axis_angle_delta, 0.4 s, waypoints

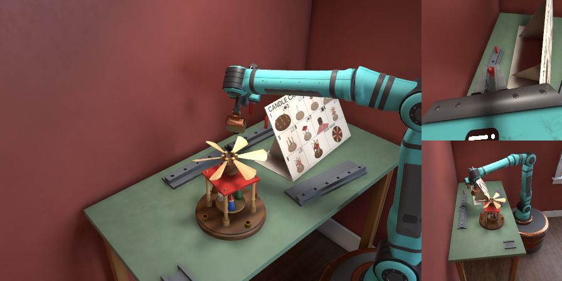R 706 41 254, 31 -66 -69, -90 -43 0, 13. Camera -178 1022 961, 63 -55 -56, -68 -74 -4

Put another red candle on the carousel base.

position: -12.3 6.8 8.2; rotation: 0.20 0.18 0.96 16.5; gripper: 1.0
